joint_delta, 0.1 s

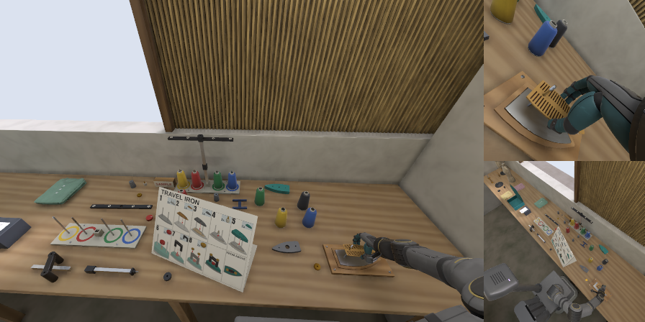R joints 82 45 38 108 26 13 -83, 417 -286 867, 1 0 -100, 100 -1 1, 41, tips 13 12 104, 18 66 105, 4 65 105. Torso joints 584. Base. Camera 26 161 1575, 80 3 -59, 4 -100 0

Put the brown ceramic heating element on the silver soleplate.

R502554501489488467478485t502528493i499481496m500491497 B500500500
